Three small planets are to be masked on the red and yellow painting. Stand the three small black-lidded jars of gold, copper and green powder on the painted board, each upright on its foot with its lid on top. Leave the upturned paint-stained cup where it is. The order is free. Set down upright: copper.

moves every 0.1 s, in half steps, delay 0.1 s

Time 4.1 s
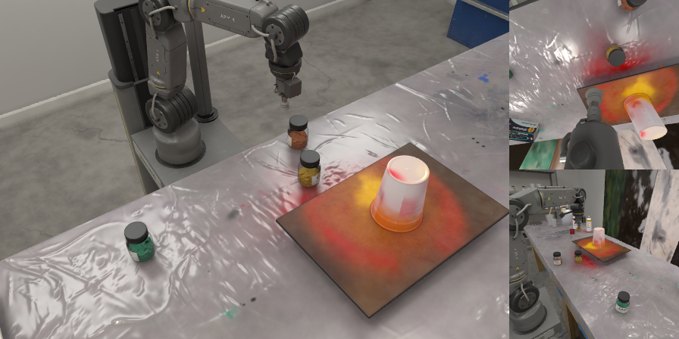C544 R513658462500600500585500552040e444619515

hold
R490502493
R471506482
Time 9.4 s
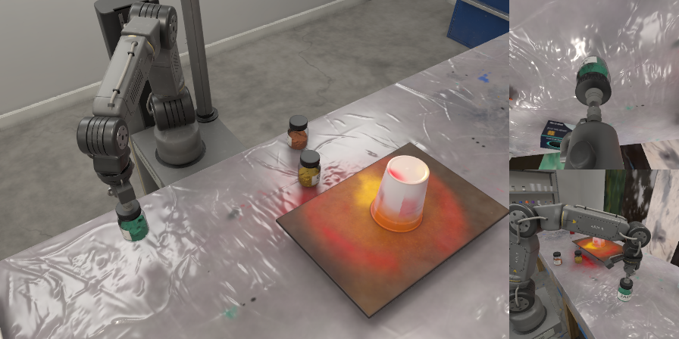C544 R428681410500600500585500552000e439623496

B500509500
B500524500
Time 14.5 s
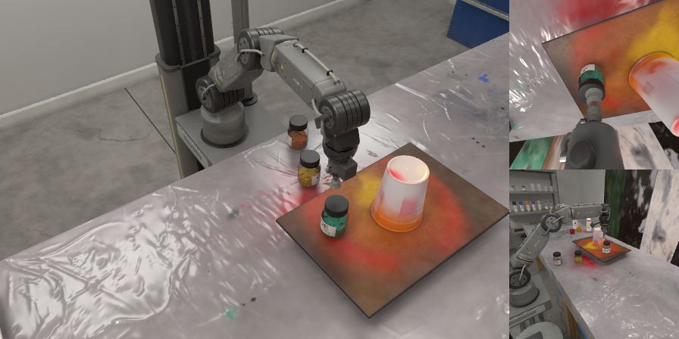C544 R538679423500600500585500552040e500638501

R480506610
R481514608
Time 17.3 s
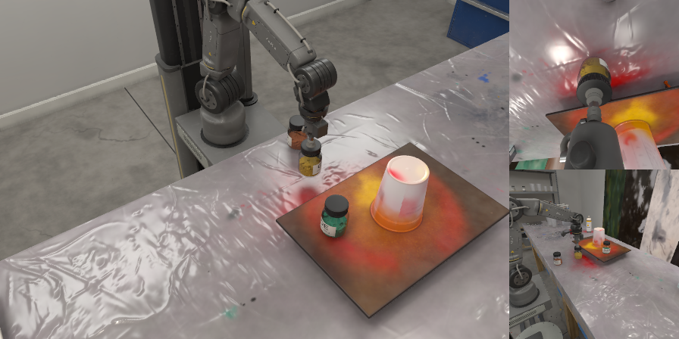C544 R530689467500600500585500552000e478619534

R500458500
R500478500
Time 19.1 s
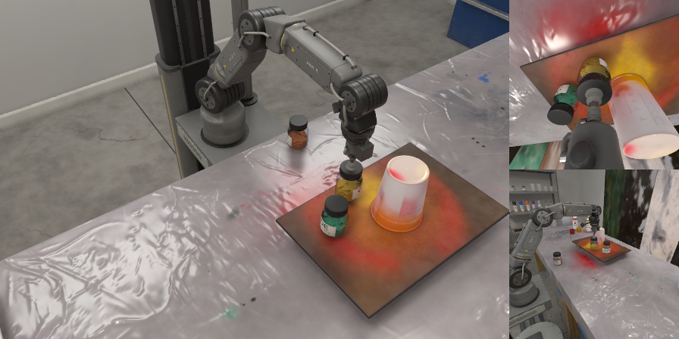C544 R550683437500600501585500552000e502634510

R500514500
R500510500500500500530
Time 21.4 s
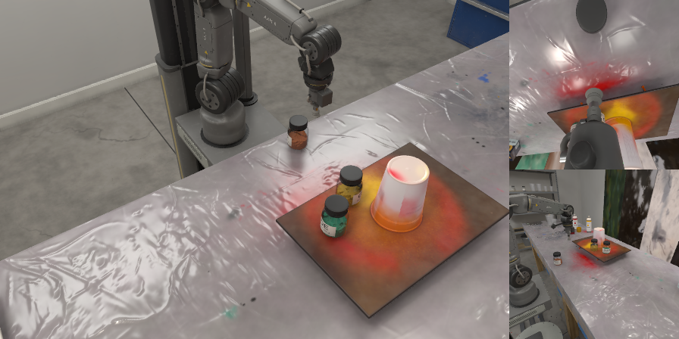C544 R532680485500600500585500552040e470618541

R469518580
R475518568
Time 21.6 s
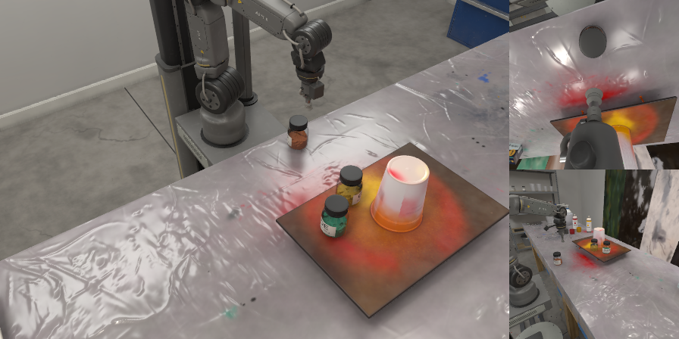C544 R528682494500600500585500552040e462618546

R483516551
R487512538
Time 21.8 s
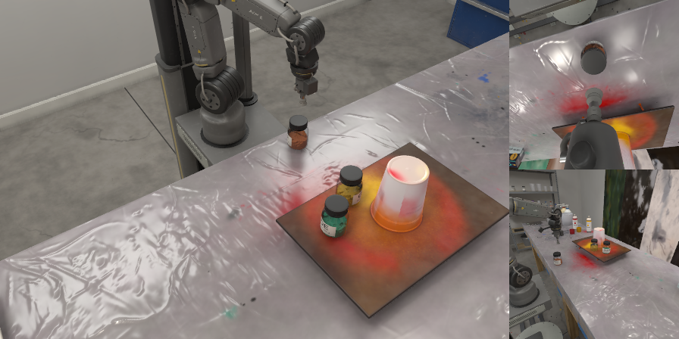C544 R526684501500600500585500552040e456619550

R493506521
R498502508
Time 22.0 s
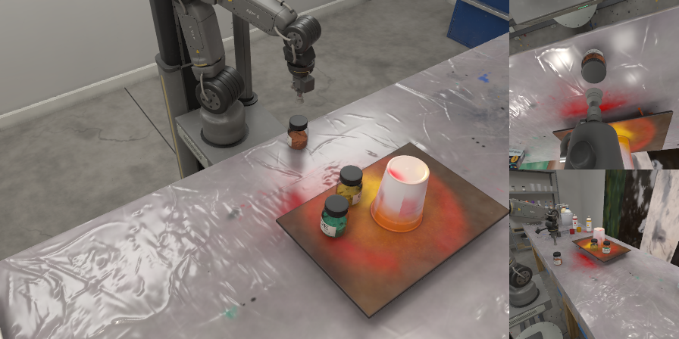C544 R525685505500600500585500552040e453620552

hold
hold
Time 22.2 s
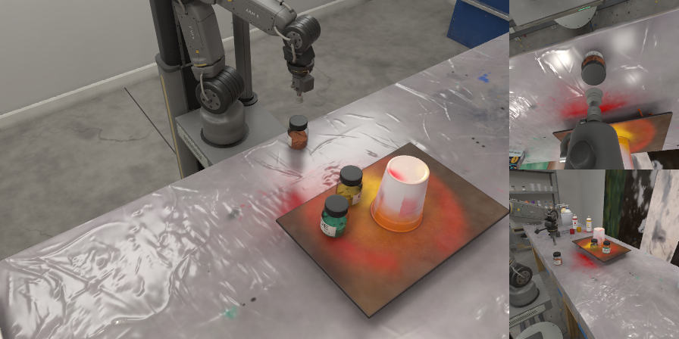C544 R525685505500600500585500552040e453620552

R499522497
R500546496500500500460
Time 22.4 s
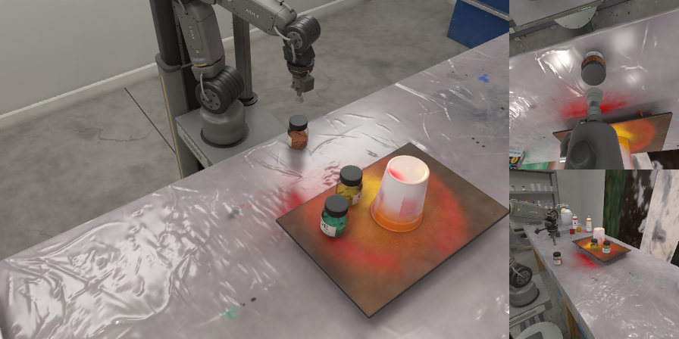C544 R525685505500600500585500552040e453620552

R500556496
R500554496
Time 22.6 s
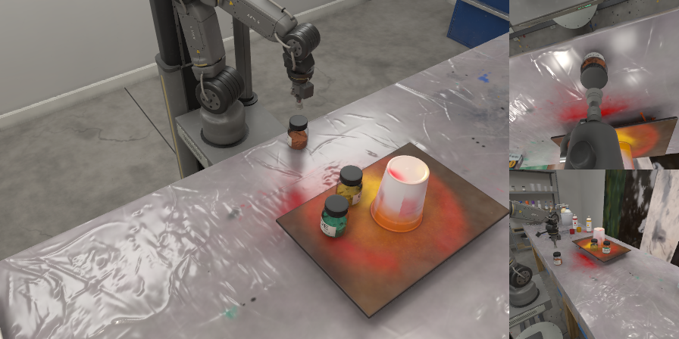C544 R525691505500600500585500552040e454619552

R501544498
R500532500
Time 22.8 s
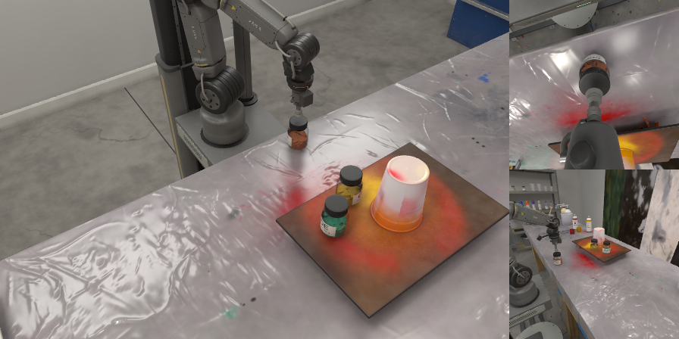C544 R525697504500600501585500552000e456619551

R499522502
R500516500
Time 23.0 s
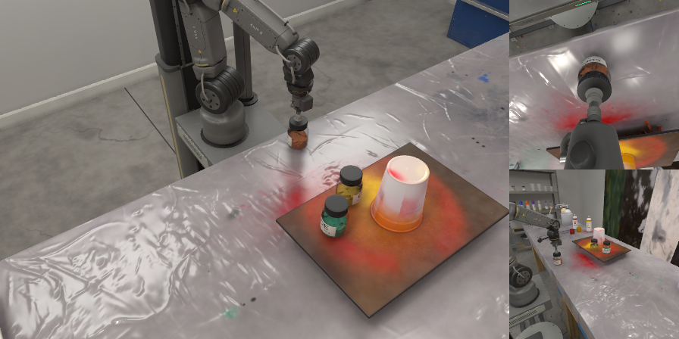C544 R525700504500600500585500552000e457619550

hold
hold
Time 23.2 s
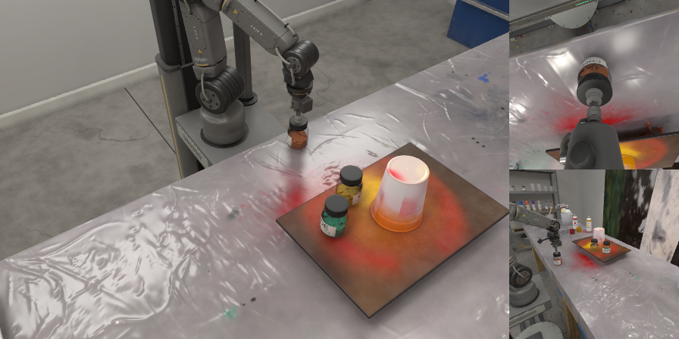C544 R524701505500600500585500552000e458619550

R500496500
R500484500
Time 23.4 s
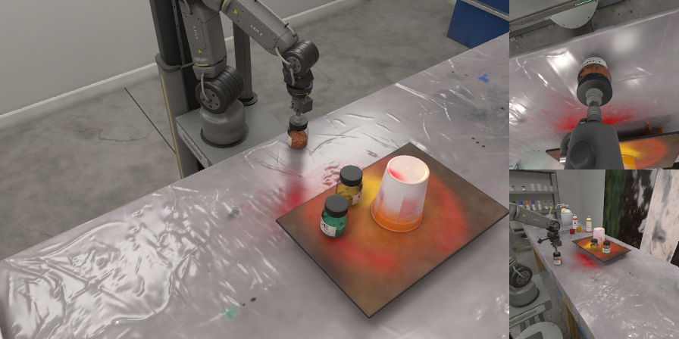C544 R524701505500600500585500552000e458619550

R500466500e484502501
R500454500
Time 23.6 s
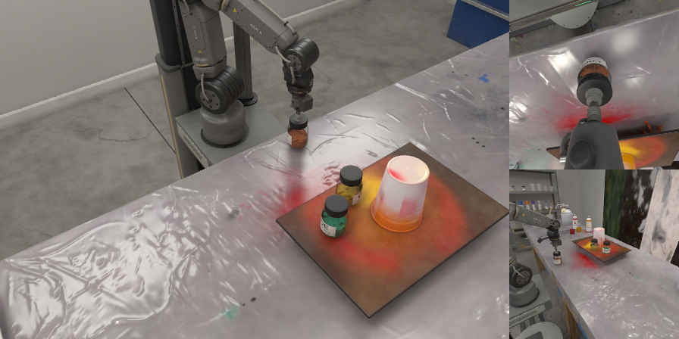C544 R524699505500600500585500552000e457619550

R501438498
R500428500
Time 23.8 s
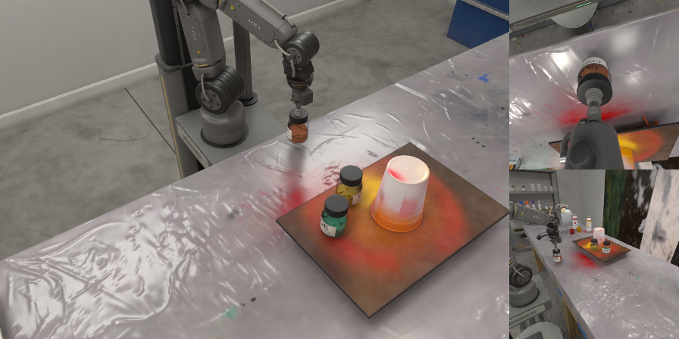C544 R524693504500600500585500552000e455619550

R500438500
R500458500
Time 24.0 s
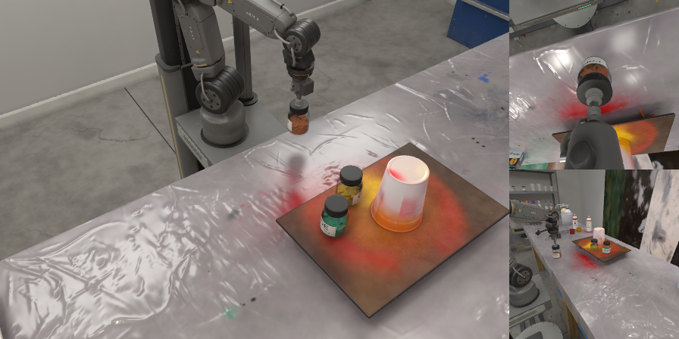C544 R524685504500600500585500552000e453620551

R500478500
hold
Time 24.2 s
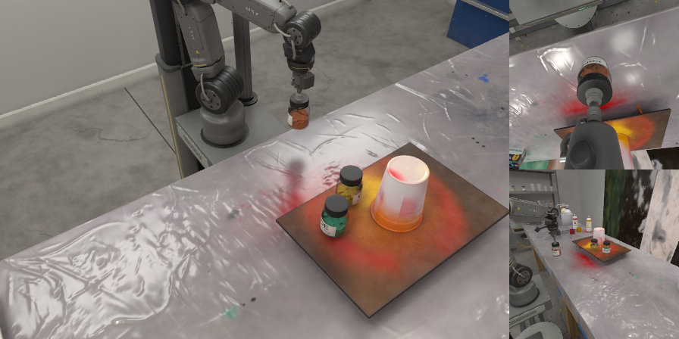C544 R525681504500600500585500552000e452620552

hold
hold
R518496486
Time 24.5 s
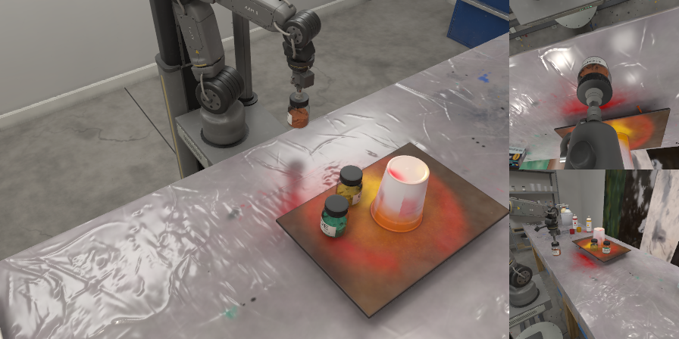C544 R524681504500600500585500552000e452620552

R539490469
R562488452
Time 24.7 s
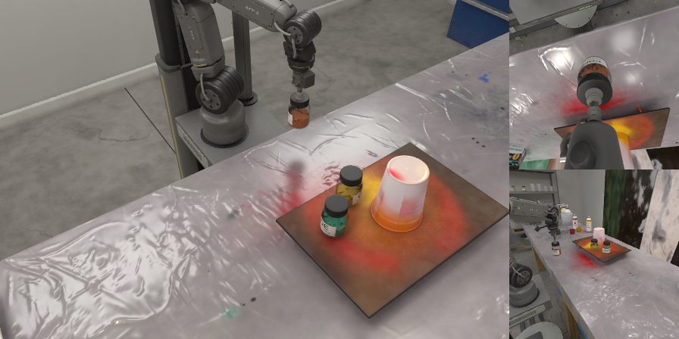C544 R526681503500600500585500552000e454619551

R577488439
R585492431
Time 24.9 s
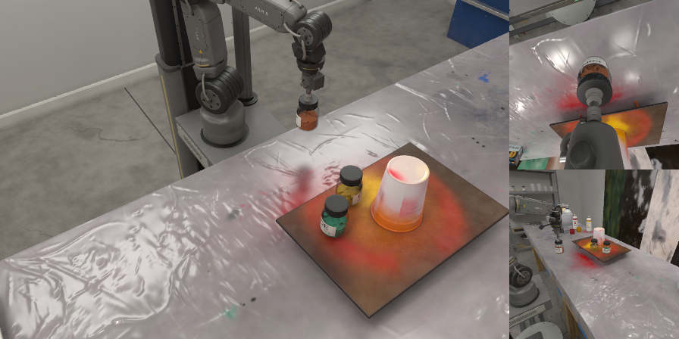C544 R532679498500600501585500552000e461618547

R585498431
R585500431
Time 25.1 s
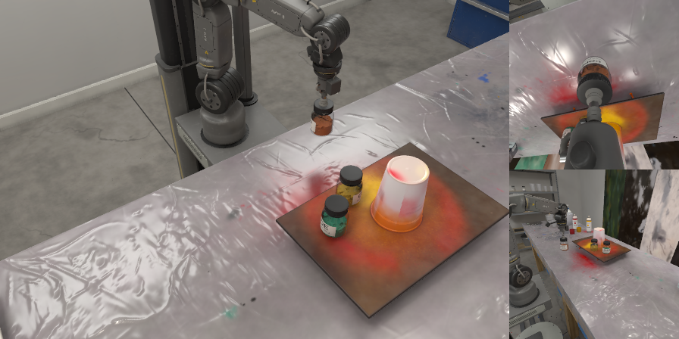C544 R542678491499600501585500552000e472618541

R586500430
R585500431
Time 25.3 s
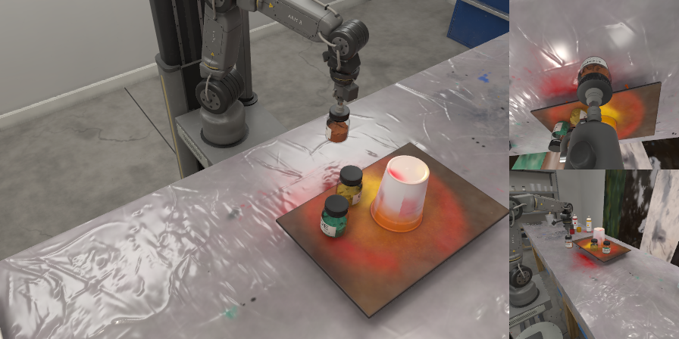C544 R551678483499600501585500552000e482620535

R585500431
R586500430
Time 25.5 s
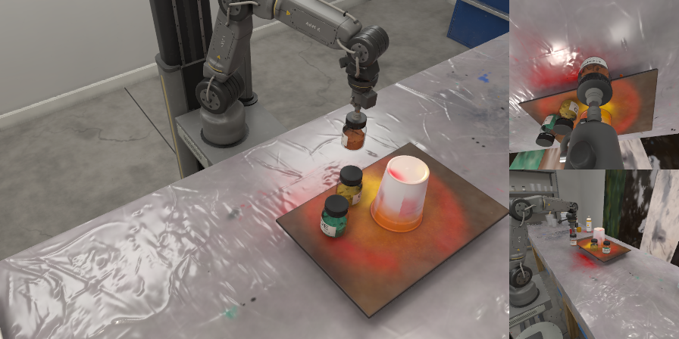C544 R561678476499600501585500552000e492623529

R585500431
R578502437
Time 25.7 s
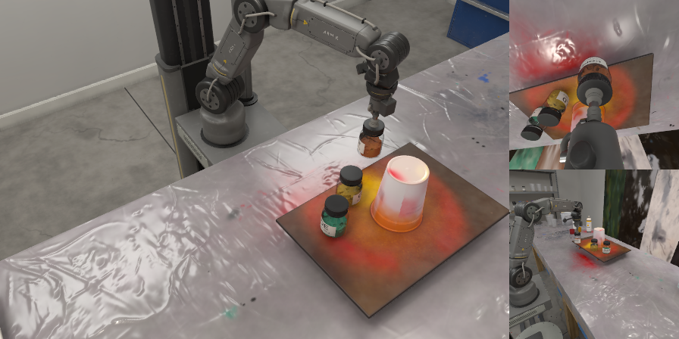C544 R570678468499600501585500552000e502629522

R567506445
R546518462499500497500
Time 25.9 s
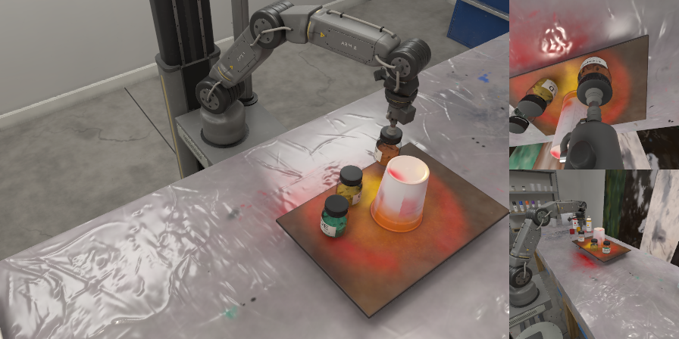C544 R579678461499600501585500552000e511637515

R527528480
R511526492
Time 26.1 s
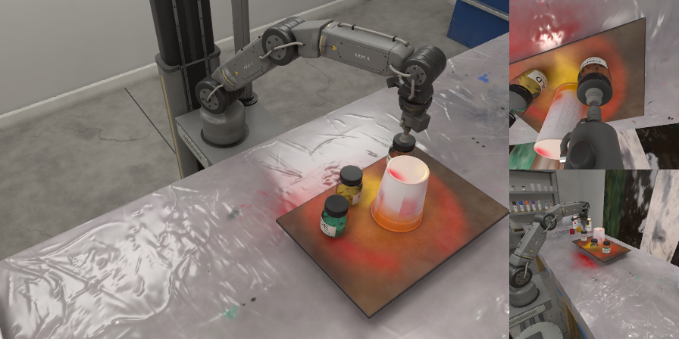C544 R585681456500600501585500552000e517644510

R504524497
R500516500
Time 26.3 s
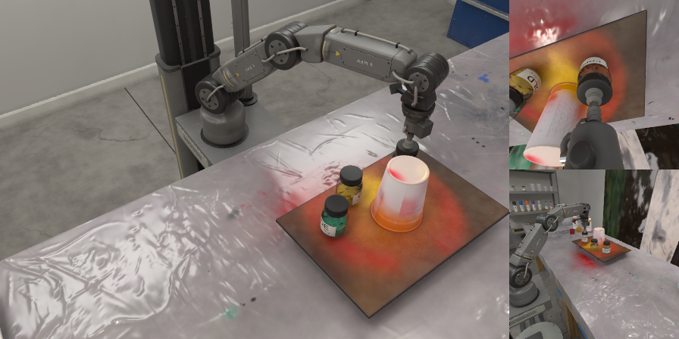C544 R586684455500600501585499552000e518645509

R500512500500500500530
hold
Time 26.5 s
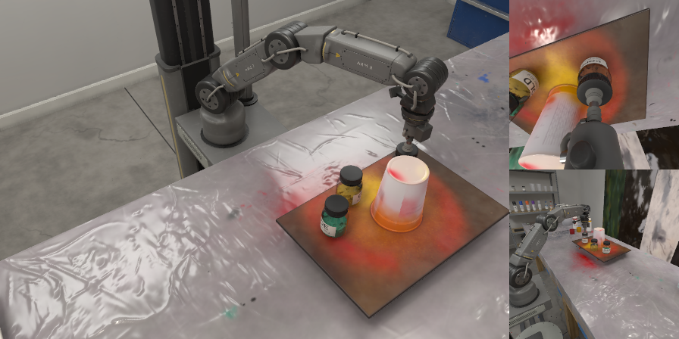C544 R586686455500600500585499552000e518645509

hold
hold
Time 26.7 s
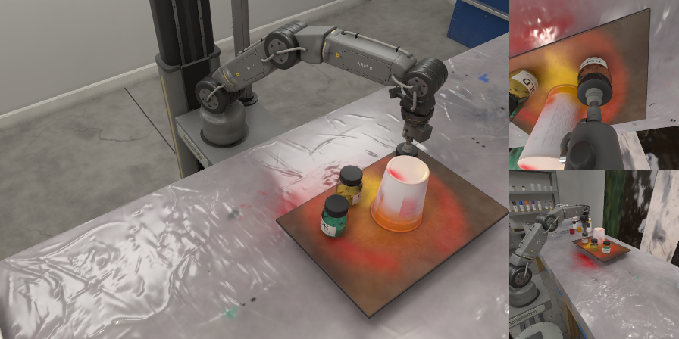C544 R586686455501600500585499552000e518645509

hold
hold
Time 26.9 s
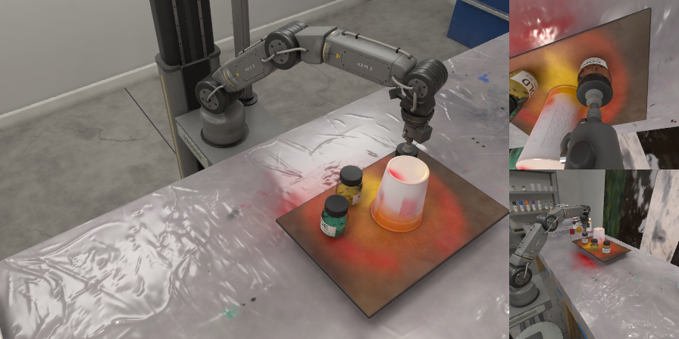C544 R586687455500600501585499552040e518645509

hold
hold
R499486502
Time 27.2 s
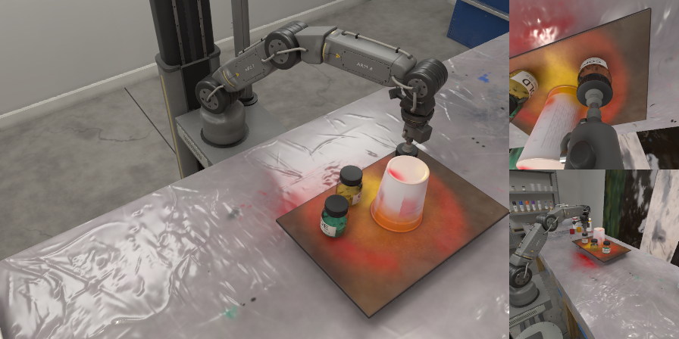C544 R586686455500600501585499552040e518645509

R497470501
R493458506
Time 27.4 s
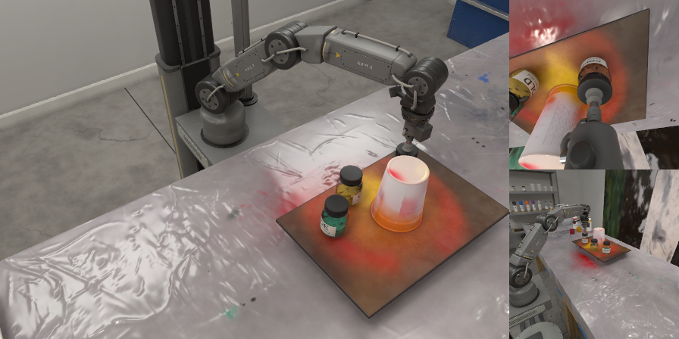C544 R586684455500600501585499552040e518645509

R485450513
R468438527
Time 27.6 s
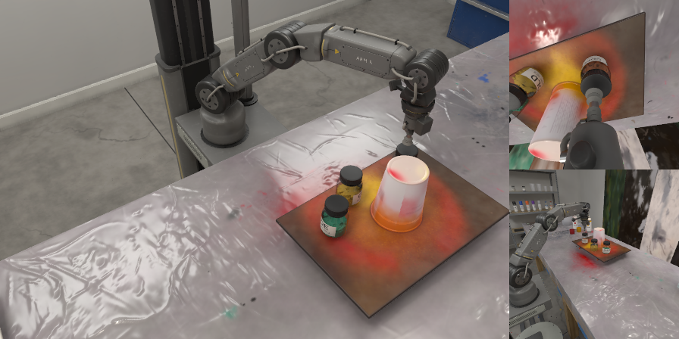C544 R585680456500600501585499552040e518645509

R454434538
R450438541
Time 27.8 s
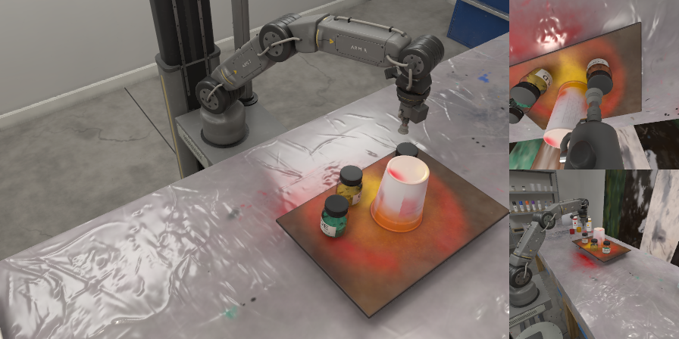C544 R581672459500600500585499552040e515641512

R454448536
R464458530
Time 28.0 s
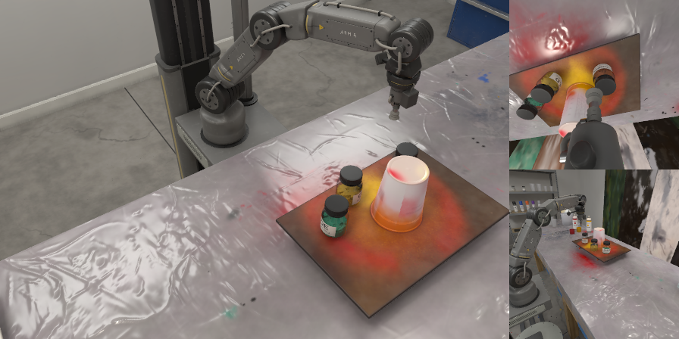C544 R575666464501600500585499552040e509635516

R474468523
R485484513
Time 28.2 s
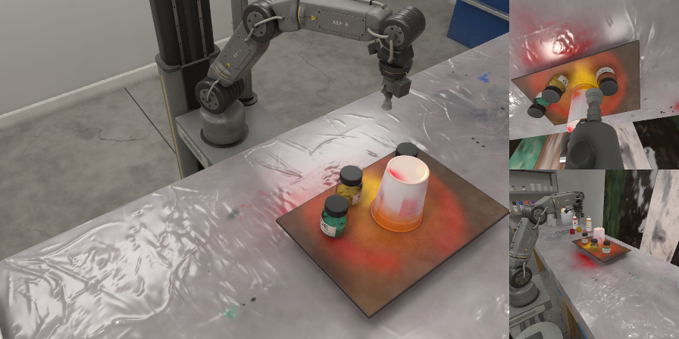C544 R572662467501600500585499552040e505631519

hold
hold
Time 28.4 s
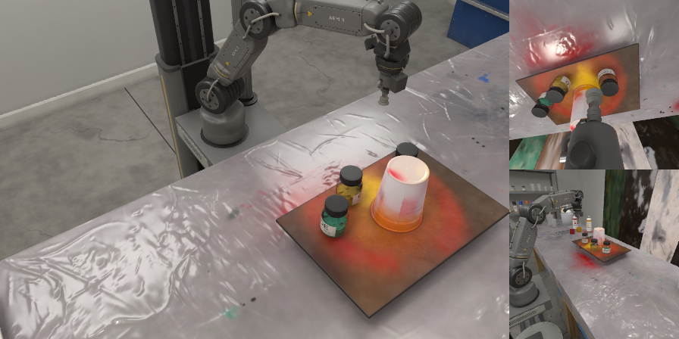C544 R570660468500600500585499552040e503630521

hold
hold
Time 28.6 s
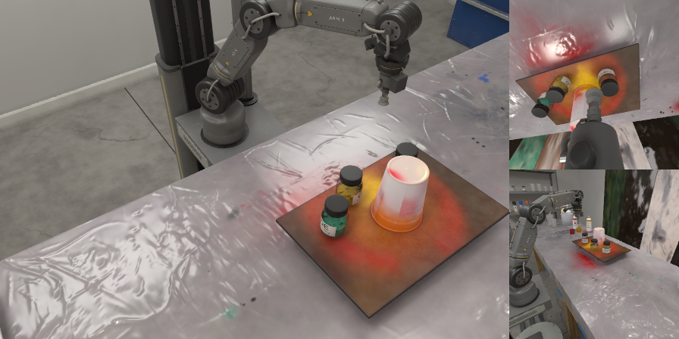C544 R570660468500600501585499552040e503630521

hold
hold
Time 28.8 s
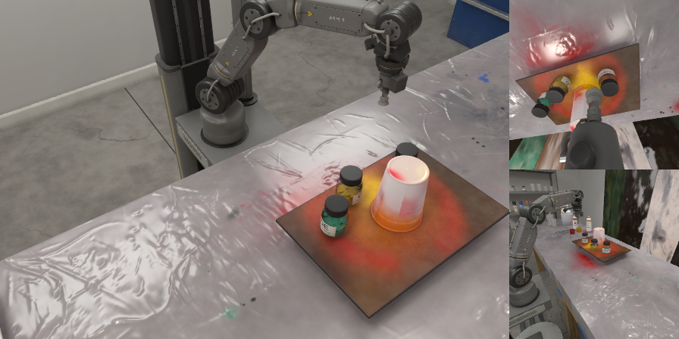C544 R570660468500600501585499552040e503630521

hold
hold
